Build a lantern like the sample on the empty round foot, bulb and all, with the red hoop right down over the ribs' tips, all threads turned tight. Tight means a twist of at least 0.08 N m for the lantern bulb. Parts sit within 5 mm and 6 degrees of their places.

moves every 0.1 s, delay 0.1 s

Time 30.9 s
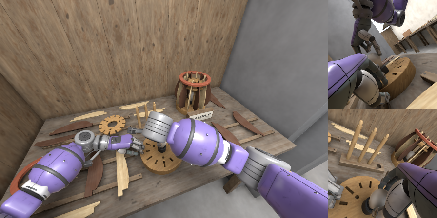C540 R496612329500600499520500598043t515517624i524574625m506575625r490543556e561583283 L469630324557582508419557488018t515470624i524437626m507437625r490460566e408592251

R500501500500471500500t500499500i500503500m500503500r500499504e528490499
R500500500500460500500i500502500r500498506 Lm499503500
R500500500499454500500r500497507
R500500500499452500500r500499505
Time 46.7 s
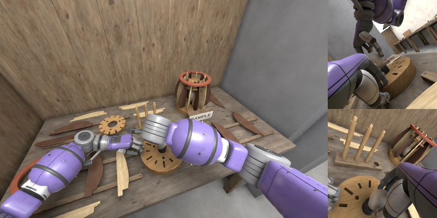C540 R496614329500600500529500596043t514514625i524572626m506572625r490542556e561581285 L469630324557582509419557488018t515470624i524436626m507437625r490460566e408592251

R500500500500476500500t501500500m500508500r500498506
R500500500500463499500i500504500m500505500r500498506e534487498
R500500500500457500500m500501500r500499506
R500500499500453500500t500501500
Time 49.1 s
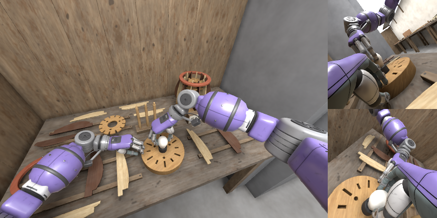C540 R496614328500600500401500486038t514515624i524568626m506569625r490540564e576563291 L469631324557582509419557488019t515470624i524436626m507436625r490460566e408592251

R500501500500533500500r500500497
R500501500500529500500
R500500500500525500500t504518498i498490498r500500497
R500500500500524500500
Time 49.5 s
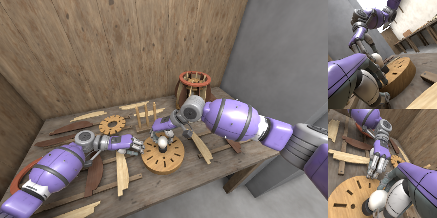C540 R496614329500600500405500532038t513516624i525568625m507569625r490540560e583564287 L469631324557582508419557489019t515470624i524436626m506436625r490460566e408592251

R500500500500523500500
R500500500500517500500t506518497r500501498
R500500500500508501500
Lm500504499
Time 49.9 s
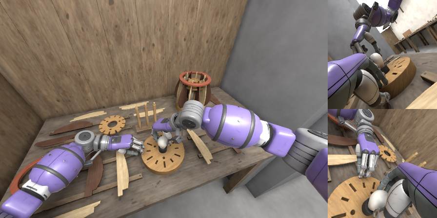C540 R496614328500600500418500557038t512516624i524568626m507569625r490541558e584566285 L469631324557582509419557489019t515470624i524436626m506436625r490460566e408592251

R500500501500501500500t508518497m499491497r500501499
hold
hold
R500500500500505500500
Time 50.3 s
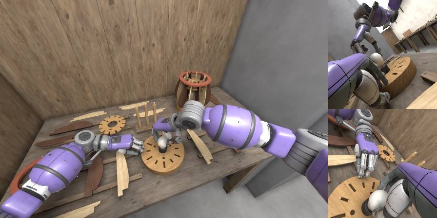C540 R496614329500600500419500558038t514515624i524568626m506569625r490542556e584566285 L469631325557582509419557488018t515470624i524436626m506437625r490460566e408592251

R500501500500512500500 Lm500504499
R500501501500516500500t506518497m500493498r500501499
R500500501500517500500e496504500
R500500501500513500500
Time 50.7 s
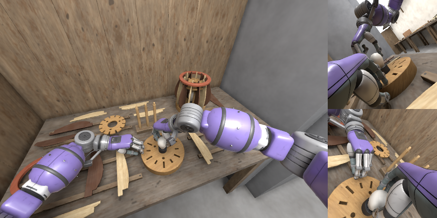C540 R496614329500600500430500571037t513516624i525568626m506568625r490543556e584568284 L469630325557582509419557488018t515470624i524436626m506438625r490460566e408592251

Lm501503499
Rt509518497 Lm501502499
hold
hold
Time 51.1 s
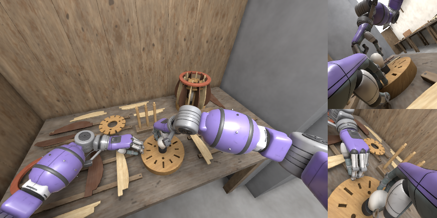C540 R496614329500600500436500576037t513516624i525567626m506569625r490543555e583569284 L469631325557582509419557488018t515470624i524436626m507438625r490460566e408592251

Rt504508499i499495499m500497499
Rt499500500i500501500m500501500 Lm500501500
Rt499499500
Rt500499500i500502500m500502500 Lm499501500
R500500500500501500500t500499500i500502500m500503500 Lm499500500
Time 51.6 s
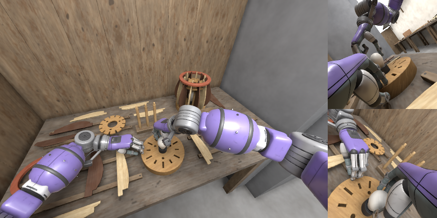C540 R496614329500600500436500577041t512513624i525569626m506570625r490543555e583569284 L469631325557582509419557488018t515470624i524436626m507438625r490460566e408592251

Rt500497500i500503500m500504500
Rt501493500i500513500m500511500r500498504
Rt502492500i499515500m500513500r500497506
Rt502496500r500497507 Lm500501501
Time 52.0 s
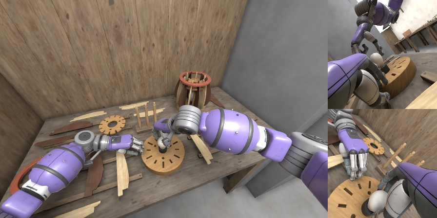C540 R496614329500600500436500577054t513509624i525577626m506578625r490542557e583569284 L469631324557582509419557488018t515470624i524436626m506437625r490460566e408592251

Rt502500500r500499506
Rt501502500r500500504 Lm500501501
Rr500501503
Rt500501500
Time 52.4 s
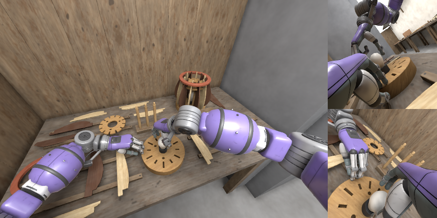C540 R496614329500600500436500577063t515507624i524585626m506585625r490540565e583569284 L469631324557582509419557489018t515470624i524436626m506437626r490460566e408592251

Rt500501500r500500501
hold
Lm500501499
L499495500
L497484500
L497473502
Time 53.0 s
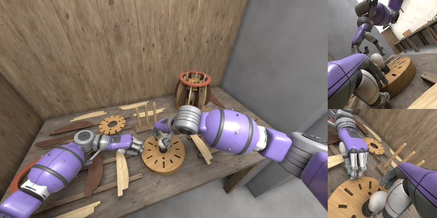C540 R496614329500600500436500577062t515508624i524585626m506585625r490540566e583569284 L469629324556582508419557488018t515470624i524436626m506437625r490460566e408592251

L498467505499499502500t500501500i500499499m500498500e486487504
R500493500 L505466516497496505500t500505500i500495499m500495500
R500481500 L514467529495492509500i500495500
R506472500 L520468537494490511500
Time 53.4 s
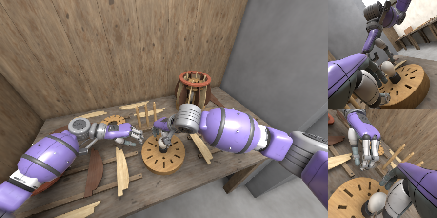C540 R496611329500600500436500577062t515508624i524585626m506585625r490540566e583568285 L470615329551585508416552483024t515472624i524434625m506434625r490460566e403587253

R513467498500499501500 L523467539495490511500
R528472496 L524466539495490511500m500499500
R545482494500498501500 L524466539495490511500
R555490492500497501500e547481468 L522467540495489512500
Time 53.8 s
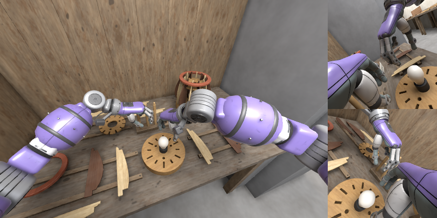C540 R505599328499600501436499576062t515508624i524586626m506585625r490540566e589562283 L479601346535594507412535467028t515475624i524431625m506432625r490460566e409578270

R558494492500497500500e545479463 L521467541495488513500
R553496492501499499500e538480462 L516472539495486514500
R551496490 L510477539495484516500
R541497490499501500500 L504486531496486514500
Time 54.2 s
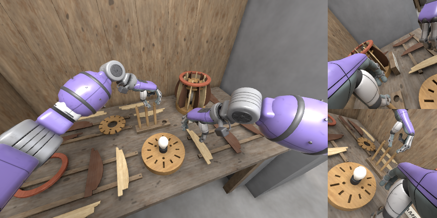C540 R529597324499600502433498575062t515508624i524586626m506585625r490540566e608554268 L486588364514599503416513448028t515475624i524431625m506431625r490460566e422562287

R529498492499501501500 L500491522497489510500
R516499495 L498497512499493506500
L499500505
L499500501
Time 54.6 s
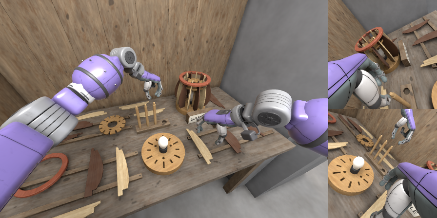C540 R540596321498600502434497575062t515508624i524586626m506585625r490540566e616548256 L486585372500600500423500436028t515475624i524431625m506431625r490460566e432551294

hold
hold
L501506500
L501515500499500500500
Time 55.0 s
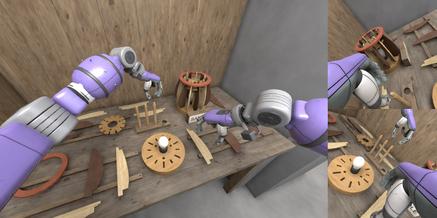C540 R540596321498600501434498575062t515508624i524586626m506585625r490540566e616548256 L486585372500600501423501436028t515475624i524431625m506431625r490460566e433551294

R500500500 L500520500
L500520501
L500518501
L500517500t500501501i500501500
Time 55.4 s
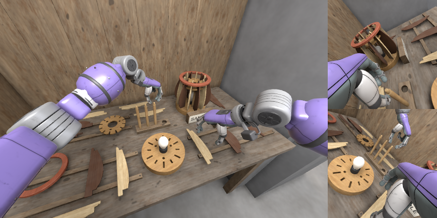C540 R540596321498600501434498575062t515508624i524586626m506585625r490540566e616548256 L486593373500600500423500436028t515475624i524431625m506431625r490460566e434555294

L500515500t500497501i500505500m500505500
L500515500t500496500
L500510500t500494500i500505500
L500504500t500495500i500505500m500505500
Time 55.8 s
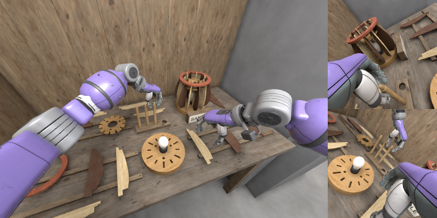C540 R540596321498600501434498575062t515508624i524586626m506585625r490540566e616548256 L486600373500600500423500436021t515472624i524436625m506436625r490460566e434558293

L500501500t500496500i500505500
Lt500495500i500506500m500505500
Lt500495500i500506500m500505500
Lt500495500i500506500m500505500
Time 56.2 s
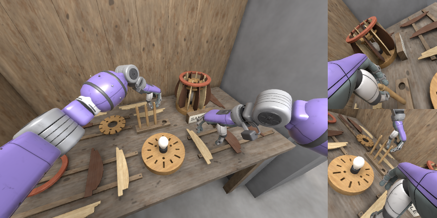C540 R540596321498600501434498575062t515508624i524586626m506585625r490540566e616548256 L486600373500600500423500436010t515467625i524442626m506441625r490460566e435558293

Lt500499500i500502500m500501500
Lt501494498i499503499m500501499
L500498500t501489496i499504498m500503498r500500498
L500495500t502487495i499506497m500505497r500500497
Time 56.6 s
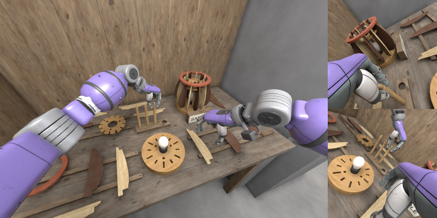C540 R540596321498600501434498575062t515508624i524586626m506585625r490540566e616548256 L486600373500600500423500436008t515466625i524443626m506442625r490460566e435558293

L500492500
L500492500i498508498m500506498r500500497
L500494500t501489497m500505498r500500497
Li498508497
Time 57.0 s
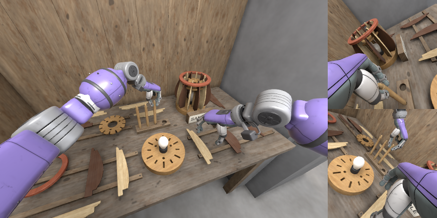C540 R540596321498600501434498575062t515508624i524586626m506585625r490540566e616548256 L486597373500600500423500436006t515464624i524443626m506443625r490460562e434557293

Lr500500497
hold
hold
L500493500t502488496r500499498
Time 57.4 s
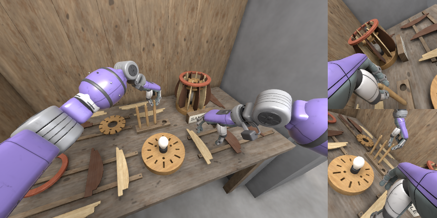C540 R540596321498600501434498575062t515508624i524586626m506585625r490540566e616548256 L486597373500600500423500436006t514465624i524444625m507443625r490460559e434557293

L500483499
L506475494504503501500e490491501
L513473486509508503500r499499499
L513478473508514504500
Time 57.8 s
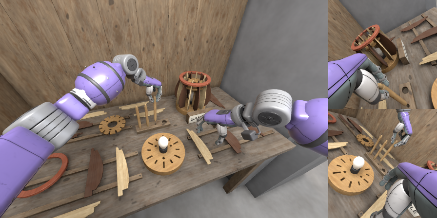C540 R540596321498600501434498575062t515508624i524586626m506585625r490540566e616548256 L487590372500600502422501437006t515465624i524444626m507443625r490459557e432554293

L506489461502518504500
L499501454496518502500t503488497r500499499
L494509452492515499500
L493512451492512496500
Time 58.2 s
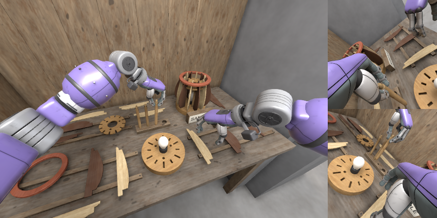C540 R540595321498600501434498575062t515508624i524586626m506585625r490540566e616548256 L489585353496600507408499460006t515465624i524444626m507443625r489458556e423556290

L496510456494508495500e475515482
L498509463496505496500e479511484
L499506473497503496500
L500503484
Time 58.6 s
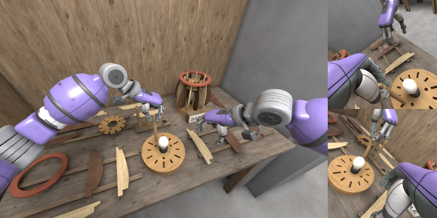C540 R540595321498600501434498575062t515508624i524586626m506585625r490540566e617548256 L488589336503600501405503470006t515464625i524444626m507443625r490457555e413562283

L500501494499501499500
hold
L500501500499500500500
hold
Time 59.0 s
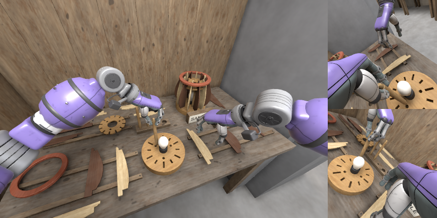C540 R540595321498600501434498575062t515508624i524586626m506585625r490540566e616548256 L488589333504600499404504471006t515465625i524444626m507443625r490457555e411564281

L500502501500500502500
L500504501501500504500
L501505501501500504500
L501506500
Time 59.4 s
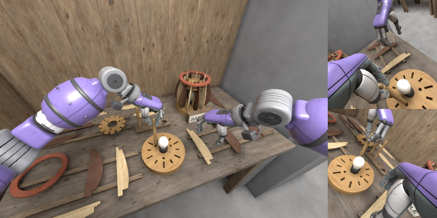C540 R540595321498600501434498575062t515508624i524586626m506585625r490540566e616548256 L488590333501600500404501471006t515465625i524444626m507443625r490457555e411563281

L500505500
hold
hold
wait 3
L500502501
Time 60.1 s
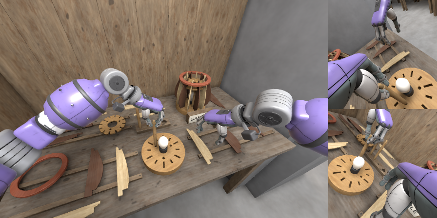C540 R540595321498600501434498575062t515508624i524586626m506585625r490540566e616548256 L488592333500600500404500471006t515465625i524444626m507443625r490457555e412564281

L500504501
L500505500
L500504500
hold
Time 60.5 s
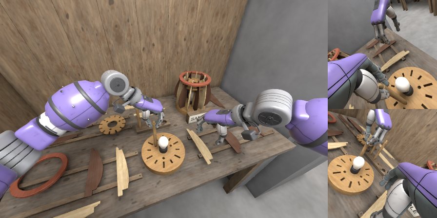C540 R540595321498600501434498575062t515508624i524586626m506585625r490540566e616548256 L488594333500600500404500471006t515465625i524444626m507443625r490457555e412564281

L500501500
hold
hold
L500504500
L500508500t502491497i498506498m500503499
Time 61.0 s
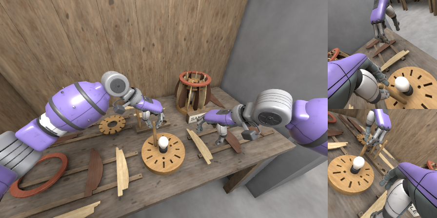C540 R540595321498600501434498575062t515508624i524586626m506585625r490540566e616548256 L488594333500600500404500471006t515465625i524444626m507443625r490457555e412565281

Lt501497499i499502499m500501499
Lt500501500i500499500m500499500
Lt500501500i500499500m500499500
Lt500502500i500498500m500498500
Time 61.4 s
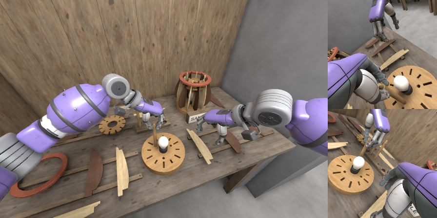C540 R540595321498600501434498575062t515508624i524586626m506585625r490540566e617548256 L488596333500600500404500471008t515466625i524442626m507442625r490457555e412566280

Lt500502500i500498500m500497500
Lt500505500i500493500m500494500r500501502
Lt500508500i500491500m500491500r500501505
Lr500501505
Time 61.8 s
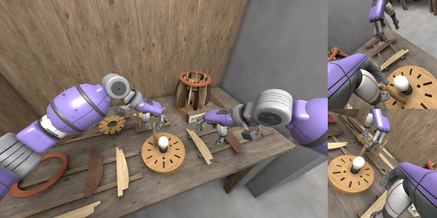C540 R540595321498600501434498575062t515508624i524586626m506585625r490540566e616548256 L488596333500600500404500471015t515468625i524439626m507439625r490458556e412566280

Lr500501505
Lt500501500i499499500r500501505
Lr500501505
hold
